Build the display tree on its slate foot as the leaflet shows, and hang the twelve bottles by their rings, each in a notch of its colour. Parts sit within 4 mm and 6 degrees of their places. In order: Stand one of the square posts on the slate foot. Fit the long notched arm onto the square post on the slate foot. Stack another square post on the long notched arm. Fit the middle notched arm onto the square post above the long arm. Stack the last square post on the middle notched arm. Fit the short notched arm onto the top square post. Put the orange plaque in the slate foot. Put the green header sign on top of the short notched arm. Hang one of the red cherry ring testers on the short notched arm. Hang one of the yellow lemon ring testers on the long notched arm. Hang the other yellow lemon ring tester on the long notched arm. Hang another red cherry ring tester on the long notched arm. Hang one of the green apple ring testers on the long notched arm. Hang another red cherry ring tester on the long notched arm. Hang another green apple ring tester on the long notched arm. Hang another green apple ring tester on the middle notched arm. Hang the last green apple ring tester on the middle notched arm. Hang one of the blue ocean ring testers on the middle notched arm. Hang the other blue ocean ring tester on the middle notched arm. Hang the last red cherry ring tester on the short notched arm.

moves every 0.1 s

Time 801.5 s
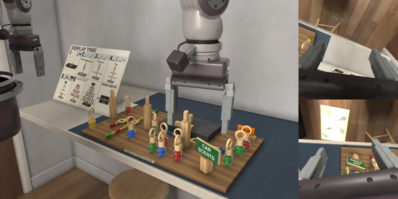C519 R524552367500600500409500541094e484441350 L397550471500600500409500541094e378445424

R499499499 L499499499
R499497499 L499497499
R499492499e500493500 L499492499e500494501
R499485500e501486501 L499486500e500487501
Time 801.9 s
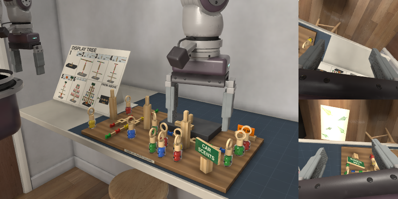C519 R524550367500600500409500541094e484440350 L397547471500600500409500541094e378444424

R499479500e500481501 L499480500e500481501
R498475499e498478500 L499475499e499478499
R499474499e498477499 L499474499e499477499
R499476499e499478500 L499476499e500478500
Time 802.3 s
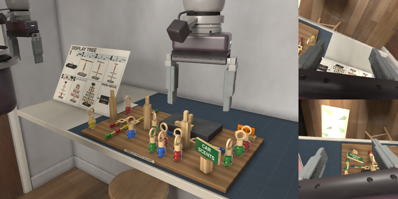C519 R524540367500600500409500541094e483431350 L397537471500600500409500541094e378434424

R499477499e501478501 L499478499e500479501
R499478500e501479501 L499479499e500479501
R499477500e500479500 L499477500e500479500
R499477499e500479500 L499477500e500479500
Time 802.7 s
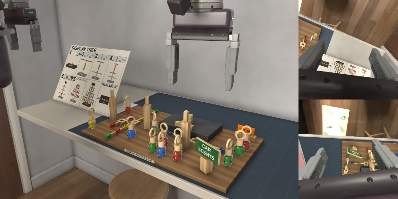C519 R524530368500600500409500541094e483421350 L397528472500600500409500541094e378425424

R499479499e501480500 L498479499e500480501
R499479499e501480501 L498479499e500480501
R499478499e500479501 L499479499e500480500
R499479499e500480500 L499479499e500481501
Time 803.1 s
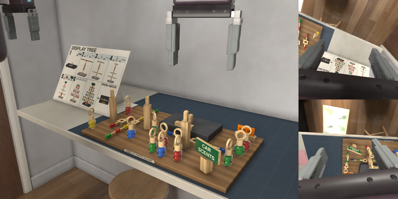C519 R524521367500600500409500541094e483412350 L397519471500600500409500541094e377416424

R498481499e501481501 L499481499e500481501
R499485499e503483502 L499485499e501483503
R499491500e503489502 L499491499e501489503
hold
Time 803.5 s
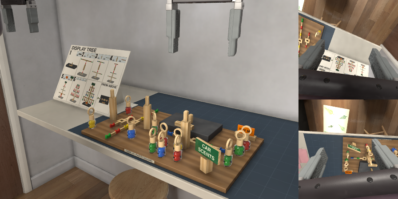C519 R524516367500600500409500541094e484406350 L397514471500600500409500541094e378409424

hold
R499498499
hold
hold
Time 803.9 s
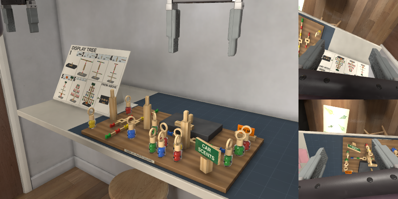C519 R524516367500600500409500541094e484406350 L397514471500600500409500541094e378409424

B502499499
L499499500 B509494495
B518488491
B527482486
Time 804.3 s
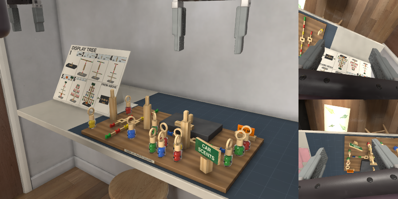C519 R528516368500600500410500543094e488406351 L403514474500600500409500542094e383409427

B535476481
B542471477
B548467474
B552465472
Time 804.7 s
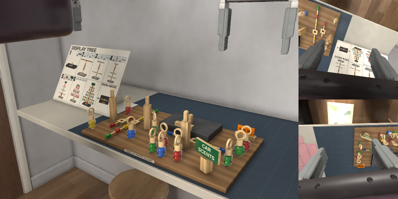C519 R551516370500600500413500549094e507406356 L434514485500600500413500549094e407409438

B555463471
B555462471
B555462471
B553464472
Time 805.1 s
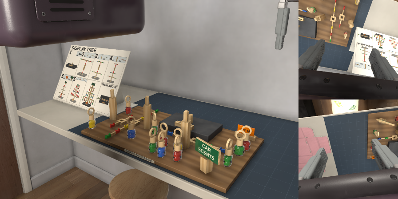C519 R578516371500600500418500557094e533405360 L471514496500600500417500556094e440409451

B548467474
B542471477
B535476481
B527483486
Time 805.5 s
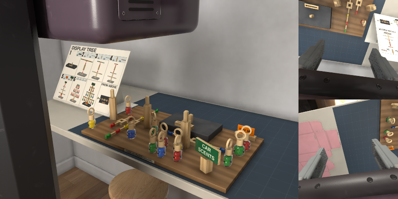C519 R598517370499600500421499562094e553405362 L499514501499600500421499561094e466409459

B518489491
B508494495
hold
hold
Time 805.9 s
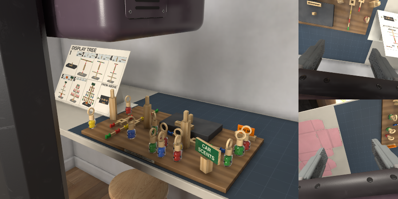C519 R599516370500600500422500563094e558405363 L502514502500600500422500562094e473409461

hold
hold
hold
hold
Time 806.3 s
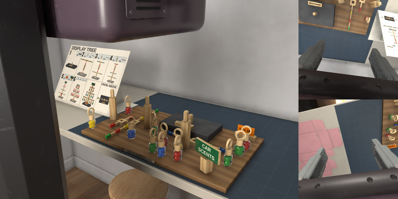C519 R600516369500600500422500563094e558406362 L503514502500600500422500562094e474409461

hold
hold
hold
R496502502500497500500 L501505497500503500460
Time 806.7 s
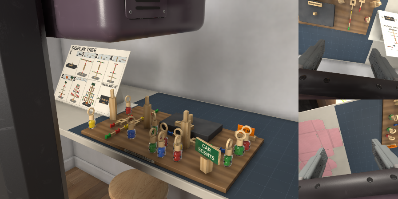C519 R600516369500600500422500562094e558406362 L503514502500600500422500562094e474409461

R487503506500494500500 L500512494500507500460
R474506511500488500500 L499523489500514500460
R463509516500482500500 L499534484500520500500
R452511520500477501500 L498543479500526500500
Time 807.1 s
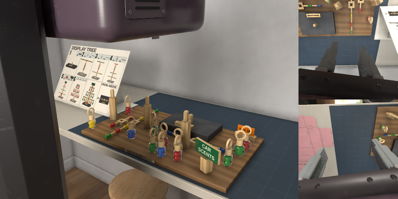C519 R587519375500600500411501545094e553404365 L502525496500600500439500579044e476413462

R446511521500475501500 L497549476500529500500
R449511520500476501500 L497552474500531500500
R456510517501479501500 L497553474500532500500
R469507512501485501500 L497553473500532500500
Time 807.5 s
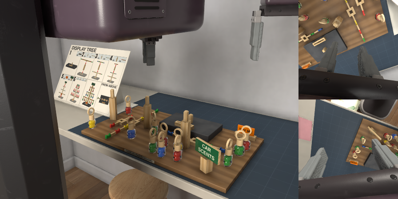C519 R566523383501600499401501513094e545402371 L500548485500600500481500598044e482425465

R481504508501491501500 L497551474501531500500
R492503504 L497546477501528500500
R499502501500499501500 L498538480500524499500
L499527486500517499500
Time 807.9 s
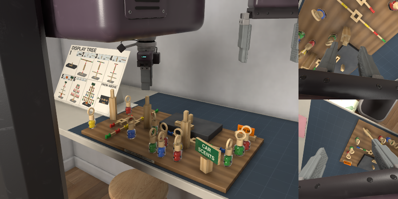C519 R562524384500600499400500508094e543402372 L498566476500600500520500598044e489440465

L500516493500510500500
L501508496
L501503498500501500500
hold
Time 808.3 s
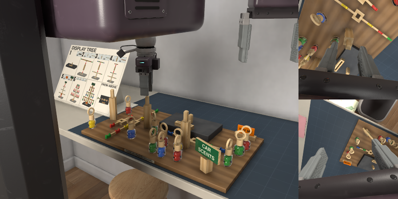C519 R562524384500600500400500508094e543402372 L498569475500600500526500597044e490444465

hold
hold
hold
R503501501 L503500501
hold
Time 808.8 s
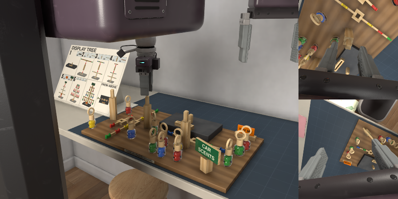C519 R563524384500600500400500508094e543402372 L498569475500600500525500597044e490443465

hold
L502501500
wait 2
L502505500
L502511500
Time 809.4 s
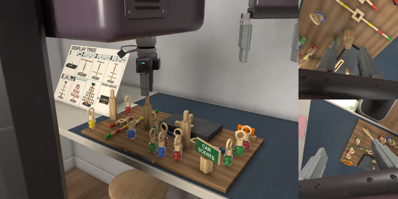C519 R563524384500600500400500508094e543402372 L499570475500600500525500597044e490444465

L502519500
L501524500
L501526501501500500500
L501525501
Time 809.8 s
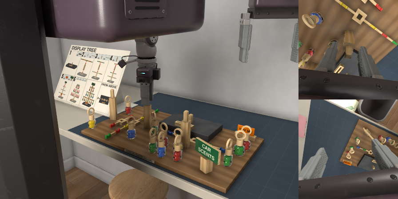C519 R563524384500600500400500508094e543402372 L498579475500600500525500597044e491454466

L502520500
L502514500
L501508500
hold
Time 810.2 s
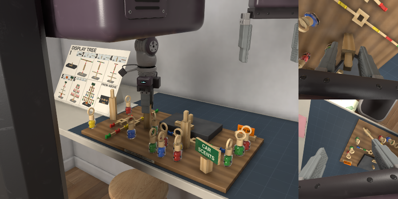C519 R563524384500600500400500508094e543402372 L499586475500600500525500597044e492460467

hold
hold
L502500500500500501460
L502500500500500501460
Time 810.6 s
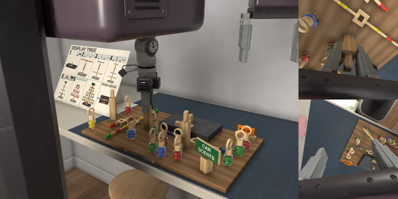C519 R563524384500600500400500508094e543402372 L499586475500600500525500597023e492460466

L501500500500500500467
hold
L501497500
L502490500500501501500
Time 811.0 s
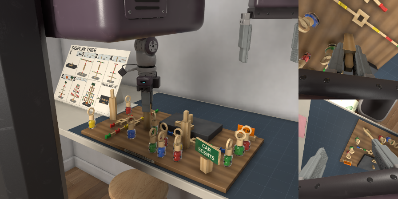C519 R563524384500600500400500508094e543402372 L499585475500600500526500597023e492460466

L505484500500504501500
L511480499500506500500
L523481498500508500500
L537485497500511501500
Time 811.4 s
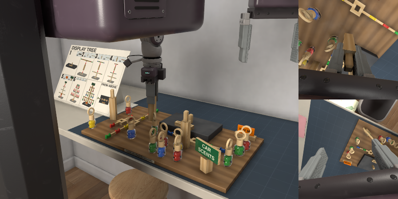C519 R562524384500600500400500508094e543402373 L505577474500600500535500594023e494452464

L549488496500513500500
L556488495500514500500
L558488495500515500500
L553489495499514500500
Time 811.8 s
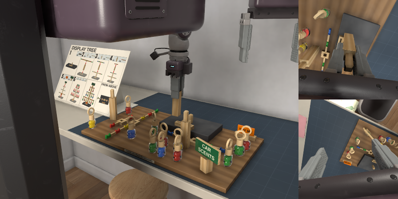C519 R563524384500600500400500508094e543402373 L528571472499600501554500584023e502452455

L542491496499510499500
L528494498500507499500
L516497499500504499500
hold
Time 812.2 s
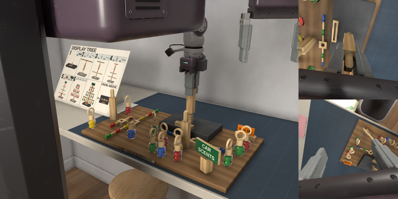C519 R563524384500600500400500508094e543402373 L538569471500600500562500579023e506454452

hold
hold
L503504501
L503508501501500500500
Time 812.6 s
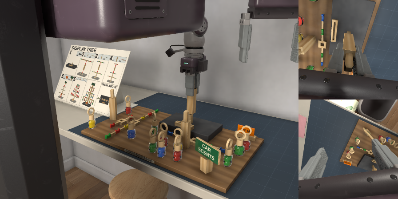C519 R563524384500600500400500508094e543402373 L538570471500600500562500579023e506454452

L502511501
L502513500
L502516500
L502519500500500499500
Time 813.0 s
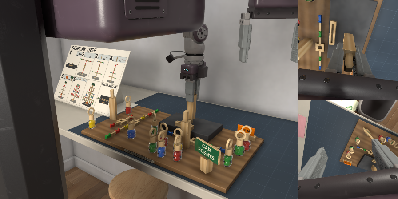C519 R562524384500600500400500508094e543402373 L538576471500600501562499579023e507460452

L502516500
L502511500
L502506500
hold
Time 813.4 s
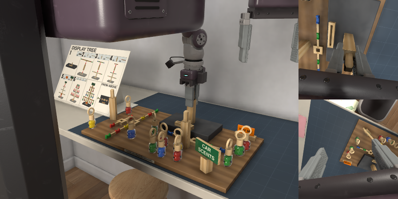C519 R562524384500600500400500508094e543402373 L538580471500600501562499579023e506464452

hold
L502501500500500500500
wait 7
L502501500500500500517
hold
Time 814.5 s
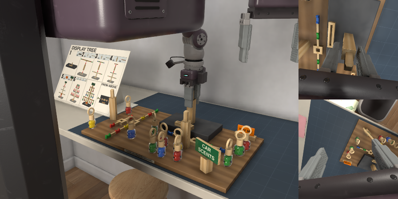C519 R563524384500600500400500508094e543402373 L539580471500600501562499579040e507464452

hold
hold
L500499501500499500500
L497496504500496500500
L492492507500491500500
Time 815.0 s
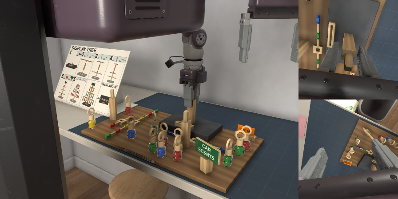C519 R563524384500600500400500508094e543402373 L538579472500600501560499580040e506463452

L484487512500483500500
L476487516500476501500
L470496516500470501500
L468507514500467500500
